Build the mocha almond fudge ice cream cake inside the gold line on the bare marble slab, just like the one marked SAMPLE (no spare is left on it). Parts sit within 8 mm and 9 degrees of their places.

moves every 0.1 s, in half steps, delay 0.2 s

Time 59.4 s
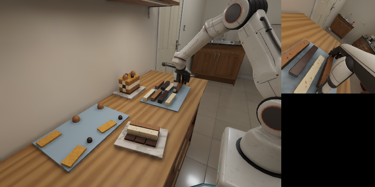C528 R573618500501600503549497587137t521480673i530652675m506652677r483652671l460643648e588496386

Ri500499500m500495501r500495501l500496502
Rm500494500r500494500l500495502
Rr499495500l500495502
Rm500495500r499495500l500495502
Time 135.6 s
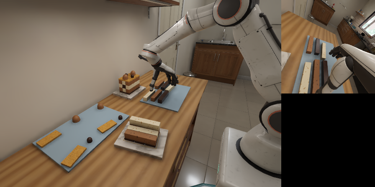C528 R537603474499600502579500561137t522477671i530656672m505657673r482658668l460655641e572494375

R534512603503470500500
R534514603503470500500
R532516594503472500500
R527516580503476500500
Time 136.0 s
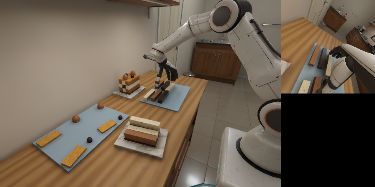C528 R544606497499600500562500579137t522477671i530656672m505657673r482658668l460655641e575500385

R521512559503482500500
R512506539503488500500
R504500517
hold
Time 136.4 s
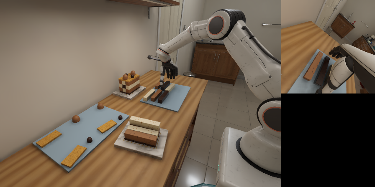C528 R549609511500600499550500587137t522477671i530656672m505657673r482658668l460655641e578506392

hold
R498498499503500500500
hold
R498510496
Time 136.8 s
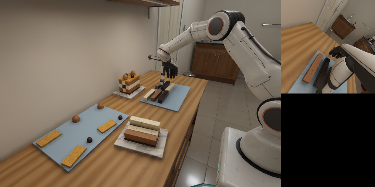C528 R550609511500600501549499587137t522477671i530656672m505657673r482658668l460655641e578506392

R498528493503500500500
R498536496
R500530500
R503518503
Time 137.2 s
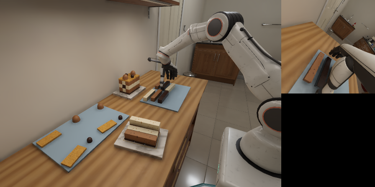C528 R549615511501600502549498587137t522477671i530656672m505657673r482658668l460655641e577508393

hold
R501498498
hold
hold
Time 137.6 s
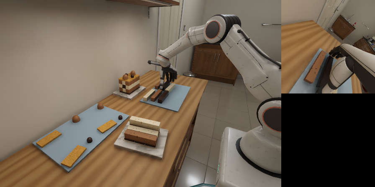C528 R549618512501600502549498587137t522477671i530656672m505657673r482658668l460655641e577509394

hold
Rt500502502i500497502m500498502r500497502l500491506
Rt500504503i500495503m500495503r500494503l500490507
Rt500505503i500494503
Rt500506503i500494503m500494503r500494503l500496502
Rt500503501i500495502m500495502r500495502l500499500
